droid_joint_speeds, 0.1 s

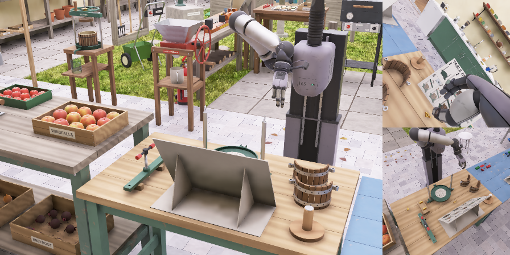R joints 141 31 55 112 92 57 -108, 493 -20 336, 1 0 -100, 99 11 1, 26, tips 13 20 104, 20 58 105, 6 59 105, -9 34 55. Torso joints 777. Base. Camera 2062 375 938, -82 -40 -40, -43 90 -2

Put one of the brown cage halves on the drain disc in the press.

[-0.50, -0.63, -0.10, -0.23, -0.55, -0.21, 0.72, 0.68, 0.000, 0.000, 0.000, 0.000, 0.000, 0.000, 0.000, 0.000, 0.000, 0.000, 0.000, 0.000, -0.003, 0.000, 0.000, 0.00]
